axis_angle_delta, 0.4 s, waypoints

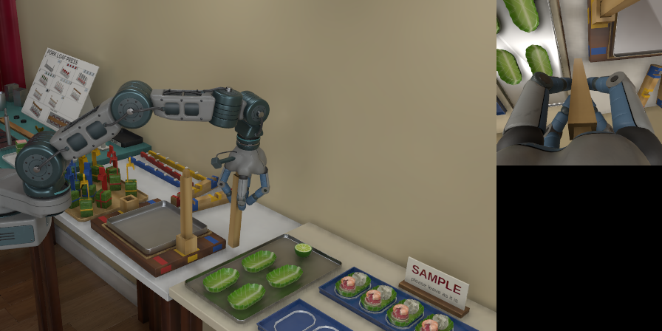R 674 -174 166, -2 9 -100, 39 92 8, 22, tips 0 -25 157, 26 0 157, 0 16 153, -15 0 153. Base. Camera 267 -1558 879, 26 88 -39, 96 -27 3

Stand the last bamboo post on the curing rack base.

position: -5.8 6.2 5.1; rotation: 0.94 0.35 -0.07 0.2; gripper: 0.5; thumb: 0.0 0.7 -0.3; index: -1.3 0.0 -0.5; middle: 0.0 -0.2 -0.1; ring: 0.2 0.0 -0.1
base: 0.0 0.0 0.0
